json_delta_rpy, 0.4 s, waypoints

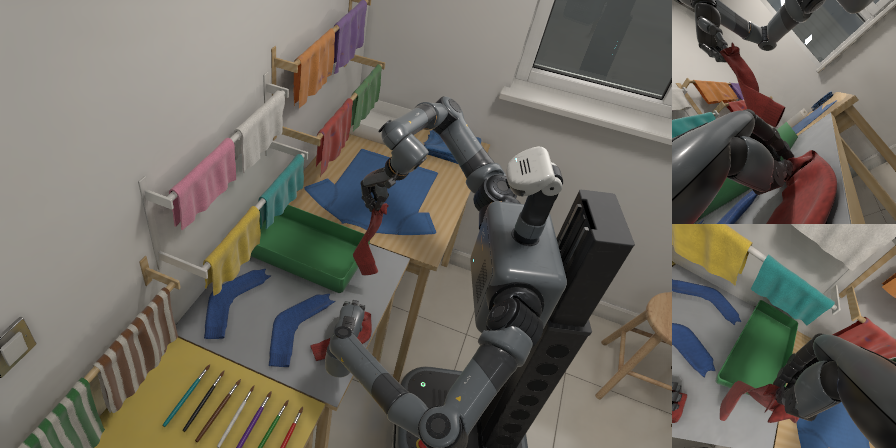R 422 -140 322, -16 9 -98, 83 -52 -18, 0, tips 16 44 121, 24 56 125, 6 56 124, -13 51 121. L 434 19 26, -5 -66 -75, 7 74 -67, 0, tips 19 -48 120, 25 -62 126, 6 -56 125, -13 -51 121. Base. Camera 465 1039 1346, 4 -73 -68, -99 -12 7

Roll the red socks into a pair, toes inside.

{"right": {"position": {"x": -0.1, "y": -0.4, "z": 0.1}, "thumb": {"thumb_x": 4.5, "thumb_y": 24.7, "thumb_z": -13.0}, "index": {"index_x": -1.9, "index_y": -18.3, "index_z": -8.2}, "middle": {"middle_x": 0.0, "middle_y": -9.0, "middle_z": -4.2}, "ring": {"ring_x": -0.1, "ring_y": -0.1, "ring_z": 0.0}}, "left": {"position": {"x": -0.9, "y": -0.2, "z": 0.0}, "rotation": {"roll": 13.7, "pitch": -1.2, "yaw": 0.7}, "grip": 0.09, "thumb": {"thumb_x": -2.1, "thumb_y": 15.4, "thumb_z": 3.7}, "index": {"index_x": 0.0, "index_y": 3.2, "index_z": -0.8}, "middle": {"middle_x": 0.0, "middle_y": -3.0, "middle_z": 0.1}, "ring": {"ring_x": -1.0, "ring_y": -7.4, "ring_z": 0.0}}}
